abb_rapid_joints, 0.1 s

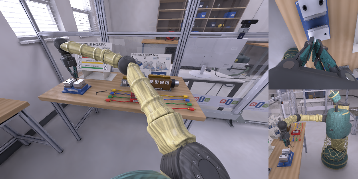R joints 106 23 88 57 101 102 -152, 947 -149 162, -1 0 -100, 12 -99 0, 6. Torso joints 413. Base. Head -42 34. Camera 116 -60 480, 62 -55 -56, -67 -74 0
MoveAbsJ [105.9,22.9,87.6,57.5,100.6,101.7,-151.6], vmax, fine, tool0;
g_MoveTo 6.2;
Set_torso [413.1];
Set_base [0.0,0.0,0.0];
Set_head [-42.0,34.0];

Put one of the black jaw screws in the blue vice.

MoveAbsJ [105.5,21.9,87.5,56.0,100.1,100.8,-152.7], vmax, fine, tool0;
g_MoveTo 0.3;
Set_base [0.1,0.0,0.0];
